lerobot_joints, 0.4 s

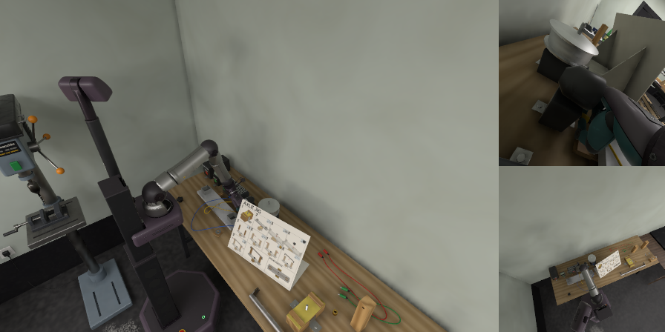R joints -3 72 10 85 108 -62 -18, 540 -62 27, 7 -19 -98, -9 -98 18, 0, tips 16 36 105, 18 58 108, 7 45 63, -10 42 56, -22 42 51. Torso joints 805. Base. Camera -149 -1053 1229, 49 66 -57, 79 -62 -3
{"j1.pos": -3.4, "j2.pos": 72.5, "j3.pos": 10.1, "j4.pos": 85.2, "j5.pos": 108.5, "j6.pos": -61.9, "j7.pos": -17.8, "grip.pos": 0, "thumb_x.pos": 16.5, "thumb_y.pos": 36.4, "thumb_z.pos": 104.9, "index_x.pos": 18.4, "index_y.pos": 58.0, "index_z.pos": 107.5, "middle_x.pos": 6.8, "middle_y.pos": 45.2, "middle_z.pos": 63.1, "ring_x.pos": -9.8, "ring_y.pos": 42.5, "ring_z.pos": 56.2, "little_x.pos": -21.8, "little_y.pos": 41.5, "little_z.pos": 50.8, "t1.pos": 805.3, "forward.pos": 0.0, "left.pos": 0.0, "turn_left.pos": 0.0}

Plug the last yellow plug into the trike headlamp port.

{"j1.pos": -3.2, "j2.pos": 72.6, "j3.pos": 10.6, "j4.pos": 83.1, "j5.pos": 108.8, "j6.pos": -62.5, "j7.pos": -20.0, "grip.pos": 0, "thumb_x.pos": 20.1, "thumb_y.pos": 55.8, "thumb_z.pos": 92.3, "index_x.pos": 23.4, "index_y.pos": 36.5, "index_z.pos": 92.5, "middle_x.pos": 6.8, "middle_y.pos": 44.8, "middle_z.pos": 63.4, "ring_x.pos": -9.9, "ring_y.pos": 42.6, "ring_z.pos": 56.0, "little_x.pos": -21.3, "little_y.pos": 41.0, "little_z.pos": 51.4, "t1.pos": 805.1, "forward.pos": 0.1, "left.pos": 0.0, "turn_left.pos": 0.0}
